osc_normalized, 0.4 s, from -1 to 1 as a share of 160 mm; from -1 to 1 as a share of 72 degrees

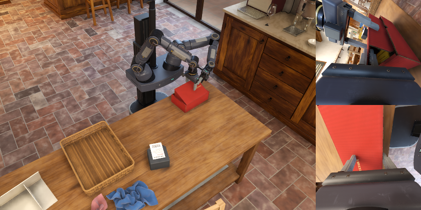R 443 27 866, 1 0 -100, -100 -1 -1, 77. L 451 89 861, 36 -92 -14, -35 0 -94, 7. Base. Camera 1478 -1024 2112, -58 41 -71, 58 81 0

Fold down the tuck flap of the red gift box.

[-0.177, 0.000, 0.089, 0.000, 0.000, 0.000, -0.38, 0.000, 0.000, 0.000, 0.000, 0.000, 0.000, 0.98, 0.000, 0.000, 0.000]
